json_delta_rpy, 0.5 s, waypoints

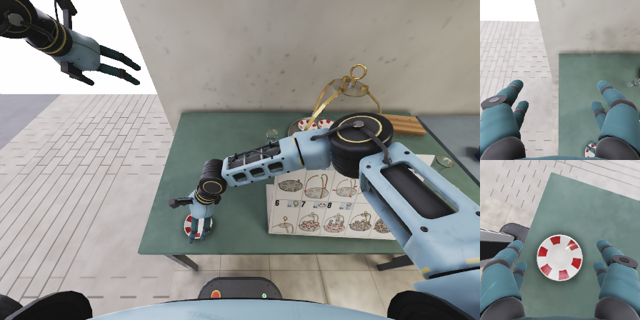R 330 151 65, -15 40 -90, 94 34 -1, 108, tips 19 -62 131, 19 62 131, -19 62 131, -19 -62 131. L 580 329 409, 64 -1 -77, -1 -100 1, 108, tips 18 62 131, 19 -62 131, -19 -59 131, -19 59 131. Base. Head 0 52. Camera 129 2 635, 61 0 -79, 0 -100 0

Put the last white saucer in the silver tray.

{"right": {"position": {"x": -2.7, "y": 4.9, "z": -34.4}, "rotation": {"roll": -0.1, "pitch": -0.5, "yaw": 0.0}, "thumb": {"thumb_x": 0.0, "thumb_y": 0.3, "thumb_z": 0.0}, "index": {"index_x": 0.0, "index_y": 0.2, "index_z": -0.1}, "middle": {"middle_x": 0.0, "middle_y": 0.3, "middle_z": 0.1}, "ring": {"ring_x": 0.0, "ring_y": -0.3, "ring_z": 0.1}}, "left": {"rotation": {"roll": 0.1, "pitch": 0.0, "yaw": 0.0}, "index": {"index_x": 0.0, "index_y": -0.1, "index_z": 0.2}, "middle": {"middle_x": 0.0, "middle_y": -0.3, "middle_z": 0.4}, "ring": {"ring_x": 0.0, "ring_y": 0.1, "ring_z": -0.1}}}
